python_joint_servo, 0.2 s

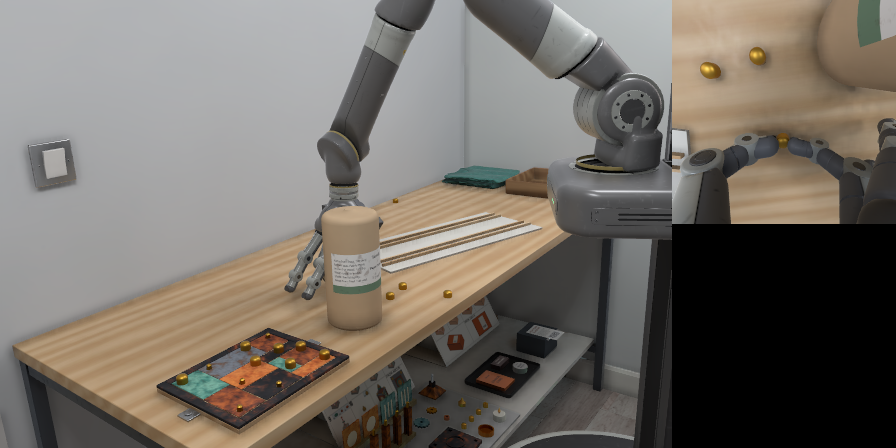R joints -13 42 -18 112 23 33 -89, 565 -4 23, 3 4 -100, 60 80 5, 10, tips 0 -19 158, 30 120 161, 0 15 160, -30 117 163. Torso joints 714. Base. Camera 268 1203 510, 24 -93 -28, -97 -23 -5
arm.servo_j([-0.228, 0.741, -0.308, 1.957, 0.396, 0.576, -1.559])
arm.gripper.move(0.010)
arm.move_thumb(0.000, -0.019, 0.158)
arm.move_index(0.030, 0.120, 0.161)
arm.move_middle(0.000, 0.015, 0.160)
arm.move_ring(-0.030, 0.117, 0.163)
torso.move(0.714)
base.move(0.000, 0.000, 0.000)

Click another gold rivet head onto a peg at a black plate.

arm.servo_j([-0.269, 0.667, -0.352, 1.970, 0.325, 0.643, -1.533])
arm.gripper.move(0.000)
arm.move_thumb(0.000, -0.017, 0.157)
arm.move_index(0.030, 0.116, 0.164)
arm.move_middle(0.000, 0.012, 0.159)
arm.move_ring(-0.030, 0.115, 0.164)
